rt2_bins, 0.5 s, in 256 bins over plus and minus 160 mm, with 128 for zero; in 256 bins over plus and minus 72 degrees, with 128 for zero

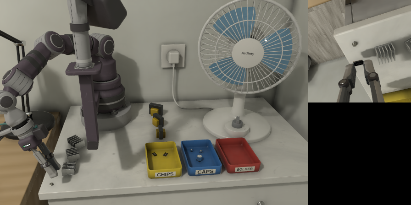R -104 -315 831, 38 -1 -93, 4 100 0, 13. Camera 84 -866 1263, 8 89 -44, 100 -9 0

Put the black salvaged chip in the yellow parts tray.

0 133 136 149 126 126 118 226
